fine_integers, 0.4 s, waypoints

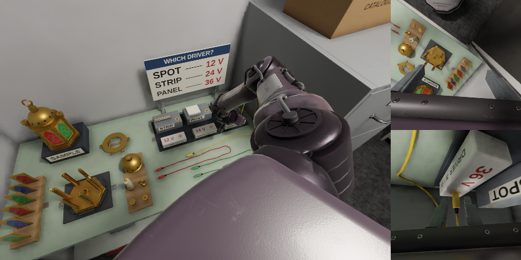R 336 -710 67, -4 -76 -65, 100 -5 0, 29. L 471 181 537, 0 0 -100, 0 100 0, 110. Base. Head -50 53. Camera 103 -59 816, 38 -46 -80, -77 -64 0
33628,-70957,6737,17647,16725,-8102,2854,47082,18090,53661,10,-31398,-18,11000,0,0,0,-8748,9275

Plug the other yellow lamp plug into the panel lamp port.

33746,-68914,9724,17649,16726,-8104,2854,47078,18099,53647,9,-31407,-1,11000,-2,1,0,-8743,9275
